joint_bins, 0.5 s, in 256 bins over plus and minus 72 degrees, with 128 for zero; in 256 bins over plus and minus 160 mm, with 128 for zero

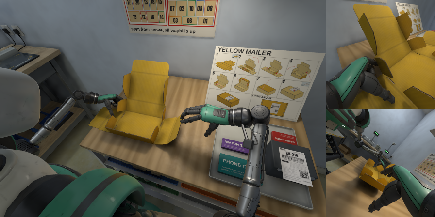R joints 29 48 2 89 118 -99 -74, 452 -282 901, 0 53 -85, -1 85 53, 96, tips 15 -12 123, 21 102 126, 4 106 126, -13 107 122, -28 104 102. L joints 23 32 -11 103 71 -64 2, 522 138 797, -12 -57 -81, -92 37 -12, 73, tips 22 13 123, 14 -105 124, 6 -44 74, -10 -40 66, -21 -39 59. Torso joints 190. Base. Camera 102 -326 1392, 61 30 -73, 35 -93 -9

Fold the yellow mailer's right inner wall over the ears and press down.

128 128 128 128 128 128 128 255 128 128 128 128 128 128 128 128 128 128 128 128 128 128 128 121 124 135 128 148 133 96 149 126 127 128 128 128 128 128 128 128 128 128 128 128 128 128 128 128 128 128
